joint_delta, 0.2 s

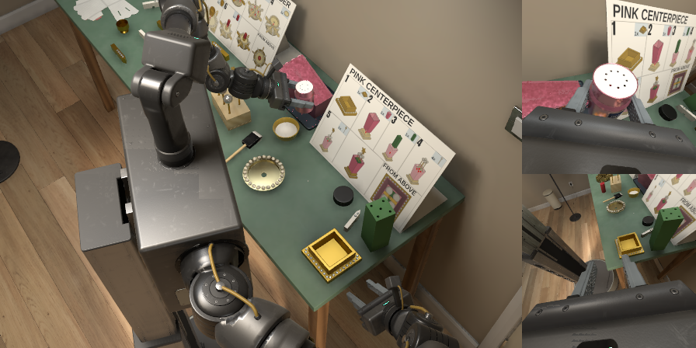R joints 86 53 -123 115 -22 27 -137, 374 -170 271, -26 78 -57, 95 31 0, 45. L joints 39 76 -114 100 51 -10 -108, 446 507 178, 90 -15 -41, -16 -99 -1, 58. Torso joints 925. Base. Camera 91 -679 1565, 9 56 -82, 97 -24 -6

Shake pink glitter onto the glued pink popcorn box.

R500500500500500500499500 L501464461532530501434490 B500500500
